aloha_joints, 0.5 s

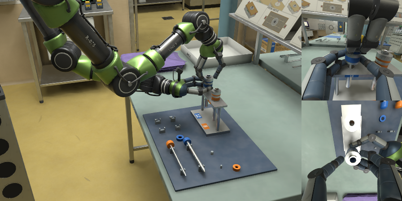R joints -6 25 91 -12 -79 -163, 666 -180 203, 0 0 -100, -98 22 0, 37, tips 0 -27 145, 12 27 146, -12 26 146. L joints -32 17 60 112 -32 -26, 661 -175 162, 93 -37 0, -37 -93 -1, 24, tips 0 25 145, 12 -21 146, -12 -12 146. Torso joints 739. Base. Camera -81 -1025 735, 43 75 -50, 86 -51 -2
[-0.557, 0.288, 1.046, 1.951, -0.561, -0.449, 0.19, 0.000, 0.025, 0.145, 0.012, -0.021, 0.146, -0.012, -0.012, 0.146, -0.112, 0.442, 1.594, -0.218, -1.370, -2.837, 0.29, 0.000, -0.027, 0.145, 0.012, 0.027, 0.146, -0.012, 0.026, 0.146, 0.739, 0.000, 0.000, 0.000]

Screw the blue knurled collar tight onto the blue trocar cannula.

[-0.557, 0.288, 1.047, 1.950, -0.561, -0.448, 0.07, 0.000, 0.010, 0.141, 0.012, -0.009, 0.142, -0.012, -0.001, 0.142, -0.120, 0.443, 1.592, -0.263, -1.386, -2.770, 0.25, 0.000, -0.024, 0.145, 0.012, 0.024, 0.146, -0.012, 0.024, 0.146, 0.739, 0.000, 0.000, 0.000]
